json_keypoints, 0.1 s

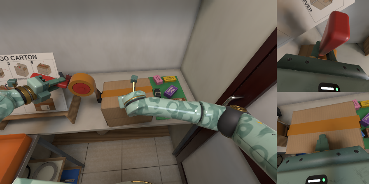R 479 81 209, 68 23 -70, 33 -94 2, 0. L 474 390 291, 87 -36 -34, 12 -51 85, 22. Base. Head 5 49. Camera 108 7 673, 66 6 -75, 9 -100 0
{"right": {"points": [397.6, 54.2, 292.4, 476.1, 90.7, 208.7, 482.7, 71.8, 209.0]}, "left": {"points": [369.7, 433.2, 331.7, 476.5, 379.3, 308.7, 471.4, 400.6, 273.0]}, "base": [0.0, 0.0, 0.000], "head": [0.087, 0.847]}

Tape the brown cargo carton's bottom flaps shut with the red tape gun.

{"right": {"points": [399.5, 53.8, 286.4, 476.9, 89.8, 201.5, 483.4, 71.0, 201.8]}, "left": {"points": [378.0, 403.6, 351.8, 481.8, 359.5, 309.6, 478.9, 372.0, 294.2]}, "base": [0.1, 0.0, 0.000]}
